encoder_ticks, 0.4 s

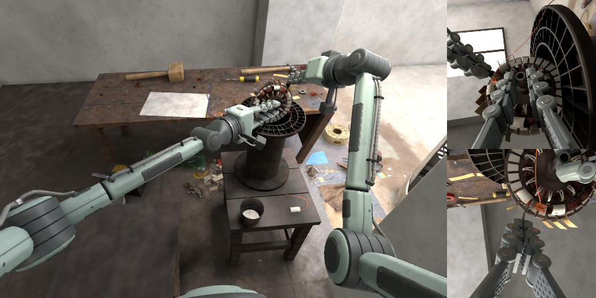R joints 30 2 14 96 21 -75 -2, 743 -262 742, 81 22 -55, -2 94 35, 0. L joints 46 9 -67 69 66 -4 77, 697 -200 677, 59 -80 -14, -19 3 -98, 15. Torso joints 229. Camera 149 -8 1091, 70 -7 -71, -9 -100 0
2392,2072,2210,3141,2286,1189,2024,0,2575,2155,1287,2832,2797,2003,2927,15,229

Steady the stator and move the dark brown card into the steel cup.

2405,2073,2222,3137,2287,1176,2015,0,2575,2155,1285,2832,2799,2005,2928,0,229
